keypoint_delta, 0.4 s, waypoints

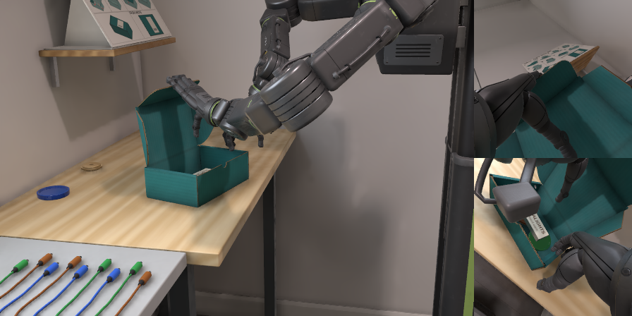R 13 351 1339, 12 99 -1, -98 12 15, 61, tips 12 3 104, 17 75 105, 4 77 106, -11 76 102, -23 78 91. L -136 253 1319, -63 49 60, 34 87 -35, 81, tips 13 31 89, 18 -113 87, 3 -110 90, -11 -111 87, -27 -109 65. Base. Camera 1221, -1 28 96, 100 3 0

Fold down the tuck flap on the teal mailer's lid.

R498505501499499500509501498t500500500i500500500m501502502r500500500l500500500 L490543503489480520501470504t500500500i500504504m500500501r500500500l501506508 B500500500
